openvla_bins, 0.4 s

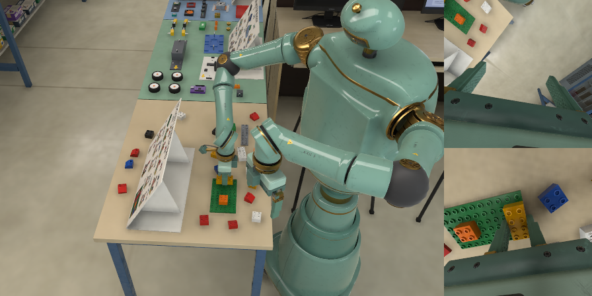R 12 116 1573, 0 71 70, 5 -70 71, 31. L 106 127 1067, -1 72 70, 45 62 -64, 110. Base. Camera 1213, 0 -71 -70

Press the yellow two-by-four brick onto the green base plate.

128 132 132 128 128 129 45 128 128 128 128 128 128 255 128 128 128
